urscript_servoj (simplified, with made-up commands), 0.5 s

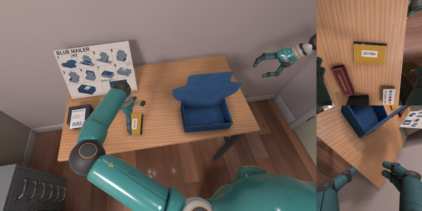R joints 87 70 -47 70 112 -80 -32, 628 -270 223, 22 56 -80, 55 61 57, 59, tips 0 -39 145, 12 38 146, -12 37 146. L joints 110 83 -101 86 107 -73 14, 534 407 110, 2 -1 -100, -99 14 -2, 126, tips 0 101 126, 12 -102 129, -12 -101 130. Torso joints 434. Base. Camera 103 294 880, 52 -3 -85, -14 -99 -5
right: servoj([1.5155, 1.2140, -0.8119, 1.2142, 1.9521, -1.3935, -0.5576])
right: rq_move(136)
right: set_thumb([0.000, -0.039, 0.145])
right: set_index([0.012, 0.038, 0.146])
right: set_middle([-0.012, 0.037, 0.146])
left: servoj([1.9264, 1.4532, -1.7686, 1.5011, 1.8618, -1.2661, 0.2396])
left: rq_move(0)
left: set_thumb([0.000, 0.101, 0.126])
left: set_index([0.012, -0.102, 0.129])
left: set_middle([-0.012, -0.101, 0.130])
set_torso([0.434])
set_base([0.000, 0.000, 0.0000])

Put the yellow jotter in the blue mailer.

right: servoj([1.5153, 1.2150, -0.8115, 1.2154, 1.9524, -1.3937, -0.5570])
right: rq_move(135)
right: set_index([0.012, 0.037, 0.146])
right: set_middle([-0.012, 0.038, 0.146])
left: servoj([1.7999, 1.3683, -1.8360, 1.4416, 1.8526, -1.0927, 0.2030])
left: set_thumb([0.000, 0.091, 0.135])
left: set_index([0.012, -0.092, 0.136])
left: set_middle([-0.012, -0.093, 0.134])
set_base([0.000, 0.000, -0.0002])
